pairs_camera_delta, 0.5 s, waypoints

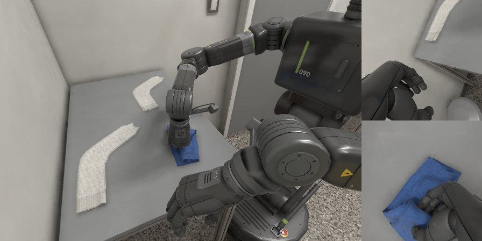R 8 52 703, -4 0 100, 4 100 1, 25, tips 13 26 124, 22 66 125, 4 66 125, -12 65 122, -28 67 109. L 31 188 355, -3 88 48, 98 11 -15, 31, tips 15 -24 124, 21 -70 125, 4 -70 125, -12 -70 122, -27 -72 109. Base. Camera 707, 0 -78 -62

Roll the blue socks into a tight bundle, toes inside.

R: position x=+0 y=-28 z=-26 rotation rx=-23.2 ry=+1.0 rz=+0.0 grip=+20 thumb thumb_x=+2 thumb_y=-9 thumb_z=+0 index index_x=+0 index_y=+11 index_z=+0 middle middle_x=+0 middle_y=+11 middle_z=+0 ring ring_x=+0 ring_y=+12 ring_z=+0 little little_x=+0 little_y=+12 little_z=+0 | L: position x=+0 y=+1 z=-1 thumb thumb_x=+0 thumb_y=+0 thumb_z=+0 middle middle_x=+0 middle_y=+0 middle_z=+0 ring ring_x=+0 ring_y=+0 ring_z=+0 little little_x=+0 little_y=+0 little_z=+0 | base forward=+0 left=+0 turn_left=+0.0
